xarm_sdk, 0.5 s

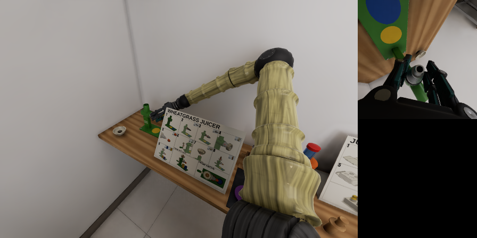R 807 -415 132, 50 71 -50, -23 67 71, 39. Base. Head -39 34. Camera 118 -58 637, 64 -52 -56, -63 -78 0
arm.set_servo_cartesian([806.5, -415.0, 132.0, 125.2, 29.5, 163.9])
arm.set_gripper_position(296)
base.move(0.0, 0.0, 0.0)
head.move(-39.2, 34.3)

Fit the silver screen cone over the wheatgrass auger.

arm.set_servo_cartesian([809.5, -414.0, 132.4, 125.4, 29.9, 164.0])
arm.set_gripper_position(407)
base.move(0.1, 0.0, 0.1)
head.move(-39.1, 34.3)
